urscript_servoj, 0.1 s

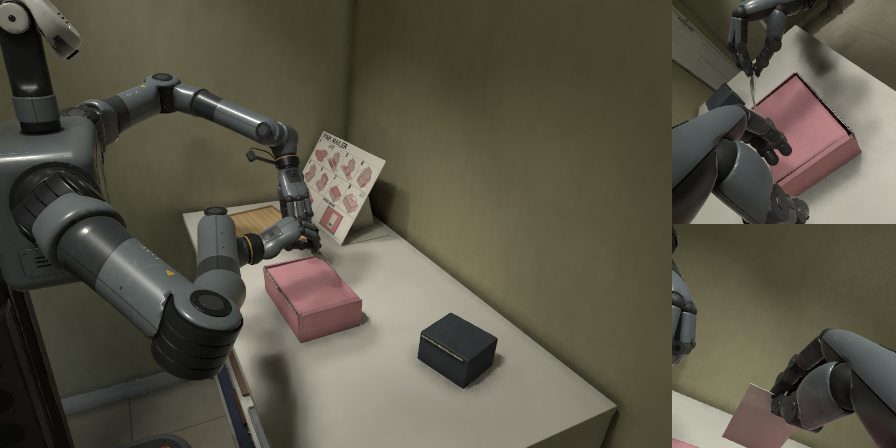R joints 39 66 -60 141 156 72 -78, 525 -78 199, 76 23 -61, 64 -8 76, 0, tips 17 43 123, 24 54 124, 6 55 124, -13 51 119. L joints 86 68 -85 106 121 -52 -43, 546 110 173, 0 7 -100, -4 100 7, 50, tips 17 -14 124, 27 -80 125, 6 -80 125, -16 -80 121. Torso joints 631. Base. Camera 180 -947 681, 39 82 -42, 91 -42 3
servoj([0.6876, 1.1584, -1.0409, 2.4639, 2.7255, 1.2530, -1.3538]) # right
rq_move(255) # right
set_thumb([0.017, 0.043, 0.123]) # right
set_index([0.024, 0.054, 0.124]) # right
set_middle([0.006, 0.055, 0.124]) # right
set_ring([-0.013, 0.051, 0.119]) # right
servoj([1.5048, 1.1889, -1.4919, 1.8486, 2.1053, -0.9070, -0.7576]) # left
rq_move(123) # left
set_thumb([0.017, -0.014, 0.124]) # left
set_index([0.027, -0.080, 0.125]) # left
set_middle([0.006, -0.080, 0.125]) # left
set_ring([-0.016, -0.080, 0.121]) # left
set_torso([0.631])
set_base([0.000, 0.000, 0.0000])

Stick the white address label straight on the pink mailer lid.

servoj([0.6797, 1.0570, -1.0666, 2.4667, 2.6746, 1.3415, -1.3997]) # right
set_thumb([0.020, 0.059, 0.116]) # right
set_index([0.023, 0.045, 0.121]) # right
set_middle([0.006, 0.049, 0.122]) # right
servoj([1.5052, 1.1881, -1.4923, 1.8492, 2.1045, -0.9063, -0.7561]) # left
rq_move(124) # left
set_index([0.026, -0.080, 0.125]) # left
set_middle([0.006, -0.081, 0.125]) # left
set_base([0.000, 0.000, -0.0001])
